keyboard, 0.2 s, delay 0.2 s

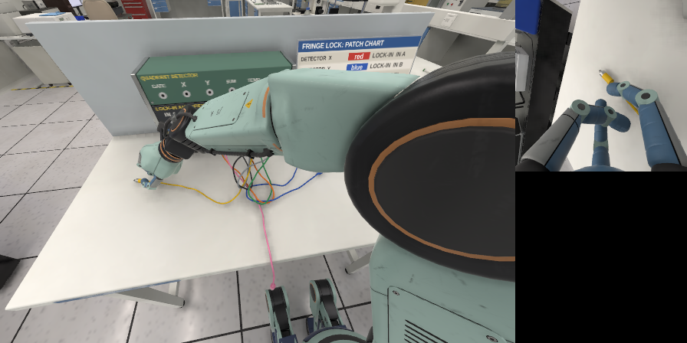R -313 365 309, -76 65 9, 64 76 -7, 27, tips 0 29 108, 15 9 147, -15 8 146. Base. Head -9 49. Camera 1276, 0 75 66, 100 0 0

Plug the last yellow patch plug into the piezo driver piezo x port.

> a13 f14 w4 q1
